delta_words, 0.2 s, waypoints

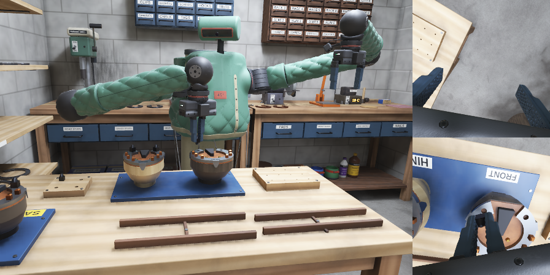R -24 226 918, -1 100 0, 85 1 52, 13. L 497 58 1061, 0 100 0, 90 0 43, 110. Base. Camera 1198, 1 24 97, 100 -2 0

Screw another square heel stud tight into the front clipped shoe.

R right 4 down 4 away 2 ccw 1 close 13 L up 1 tipaway 0 B500500500
